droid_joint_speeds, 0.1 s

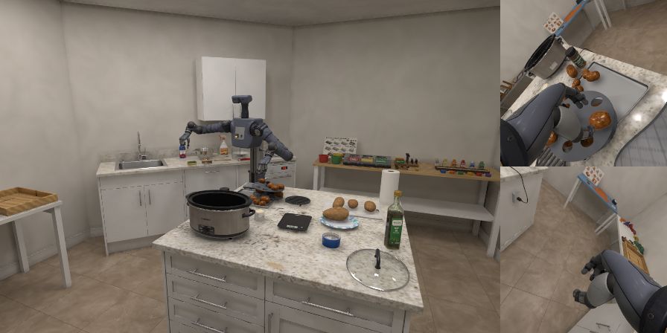R joints 63 69 -54 117 69 -72 30, 520 -291 288, 0 -1 -100, 97 26 0, 22, tips 15 21 124, 15 73 126, 7 43 74, -10 40 66, -21 39 59. L joints -25 44 44 116 57 -77 -5, 375 522 165, 1 1 -100, -100 -8 -1, 44, tips 15 -18 125, 24 -76 126, 7 -76 126, -10 -41 64, -22 -40 58. Torso joints 867. Base. Camera 1972 1981 715, -69 -69 -22, -71 71 0

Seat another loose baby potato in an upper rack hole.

[0.00, -0.01, 0.00, 0.00, -0.01, -0.01, 0.01, 0.77, 0.000, 0.000, 0.000, 0.000, 0.000, 0.000, 0.000, 0.000, 0.000, 0.000, 0.000, 0.000, 0.000, 0.000, 0.000, 0.23, 0.13, 0.15, -0.64, 0.23, 0.29, -0.48, 0.51, 0.000, 0.028, 0.000, 0.000, -0.010, 0.000, 0.000, -0.011, 0.000, 0.000, 0.000, 0.000, 0.000, 0.000, 0.000, 0.000, 0.000, 0.000, 0.00]
